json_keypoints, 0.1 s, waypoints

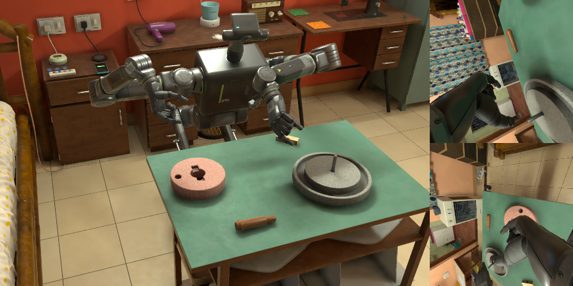R 504 -351 269, 69 72 -7, 33 -40 -85, 37, tips 16 10 126, 15 82 127, 6 43 73, -10 40 65, -21 39 59. L 643 2 189, 58 61 -53, -68 72 8, 54, tips 15 0 125, 15 -94 125, 6 -44 74, -10 -40 66, -21 -39 60. Base. Camera 1778 -717 1015, -78 30 -55, 35 94 2
{"right": {"points": [421.7, -437.9, 278.1, 494.5, -339.6, 293.8, 513.6, -362.5, 245.0], "thumb": [15.6, 10.3, 125.7], "index": [15.4, 81.9, 126.5], "middle": [5.9, 43.1, 73.2], "ring": [-9.9, 40.4, 64.9], "little": [-21.4, 39.3, 58.5]}, "left": {"points": [572.5, -71.2, 252.8, 617.4, 29.0, 191.9, 667.8, -24.4, 185.8], "thumb": [15.4, 0.1, 124.7], "index": [14.9, -93.5, 125.5], "middle": [6.1, -43.6, 74.2], "ring": [-9.8, -40.1, 66.4], "little": [-20.8, -39.2, 59.7]}, "base": [0.0, 0.0, 0.000]}

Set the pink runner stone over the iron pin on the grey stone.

{"right": {"points": [414.7, -437.4, 255.2, 506.0, -358.3, 289.4, 513.9, -370.4, 217.6], "thumb": [15.3, -0.2, 124.5], "index": [14.9, 92.5, 125.5], "middle": [5.9, 43.2, 74.5], "ring": [-10.0, 40.7, 66.1], "little": [-21.5, 39.5, 59.8]}, "left": {"points": [560.3, -90.6, 251.7, 607.0, 6.1, 186.7, 655.0, -49.4, 180.3], "thumb": [15.1, 0.5, 124.6], "index": [15.0, -93.5, 125.8], "middle": [6.6, -43.5, 74.2], "ring": [-10.6, -40.2, 66.0], "little": [-20.4, -39.2, 59.7]}, "base": [0.0, 0.1, 0.000]}
